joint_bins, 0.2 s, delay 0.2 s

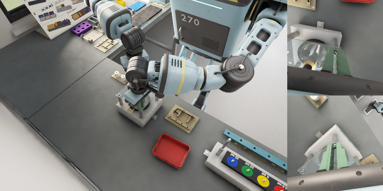R joints 115 34 -103 113 -91 79 -163, 432 -129 140, 1 0 -100, -87 49 -1, 9. L joints 98 3 -77 65 73 -95 147, 553 -11 139, 0 0 -100, 100 -6 0, 8. Torso joints 456. Base. Camera 872 272 781, -46 -38 -80, -60 80 -3

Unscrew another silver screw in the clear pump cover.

128 128 128 128 128 128 128 0 128 128 128 128 128 128 128 0 128 128 128 128
